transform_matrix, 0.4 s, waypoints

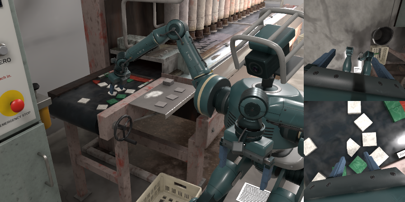R 182 -727 840, -6 -44 -90, -100 -2 7, 57. L 395 132 930, 0 0 -100, 0 -100 0, 110. Base. Camera 955 395 1433, -61 -66 -44, -73 68 -2
right matrix: 0.050 -0.997 -0.056 0.182 -0.900 -0.021 -0.436 -0.727 0.433 0.072 -0.898 0.840; gripper: 0.057
left matrix: 1.000 0.001 0.000 0.395 0.001 -1.000 0.000 0.132 0.000 0.000 -1.000 0.930; gripper: 0.110
base: 0.000 0.000 0.000

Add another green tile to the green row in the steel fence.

right matrix: -0.099 -0.994 -0.052 0.243 -0.898 0.112 -0.426 -0.680 0.430 0.005 -0.903 0.837
left matrix: 1.000 0.001 -0.001 0.395 0.001 -1.000 -0.001 0.132 -0.001 0.001 -1.000 0.930
